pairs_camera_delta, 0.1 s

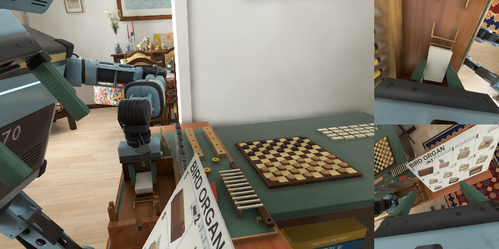R -139 8 246, 54 76 36, -4 46 -89, 110. L -126 162 704, 5 93 35, -99 10 -11, 47. Base. Camera 453, -5 -93 -36

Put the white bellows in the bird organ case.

R: position x=+0 y=+0 z=+0 | L: position x=-1 y=+6 z=+2 grip=-10 | base forward=+0 left=+0 turn_left=+0.0
